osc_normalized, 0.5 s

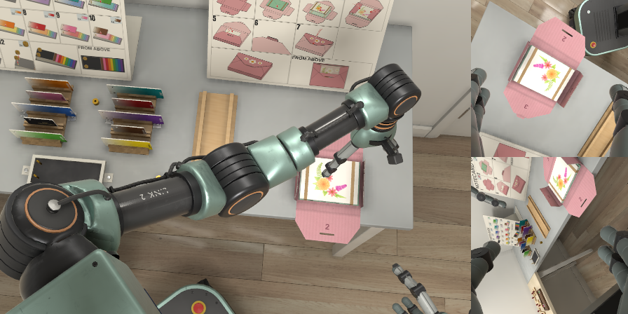R 496 -136 242, 7 84 -54, -6 -53 -84, 107, tips 0 -63 145, 12 61 147, -12 61 147. L 607 108 222, -18 -16 -97, -95 28 13, 126, tips 0 75 146, 12 -74 147, -12 -74 147. Base. Camera 197 0 1308, 18 24 -95, 80 -60 0

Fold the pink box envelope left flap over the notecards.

[0.002, 0.000, -0.001, 0.000, 0.000, 0.000, -0.70, 0.000, 0.000, 0.000, 0.000, 0.000, 0.000, 0.000, 0.000, 0.000, -0.001, -0.002, -0.002, 0.000, 0.000, 0.000, -0.99, 0.000, 0.000, 0.000, 0.000, 0.000, 0.000, 0.000, 0.000, 0.000, -0.052, 0.125, -0.092]
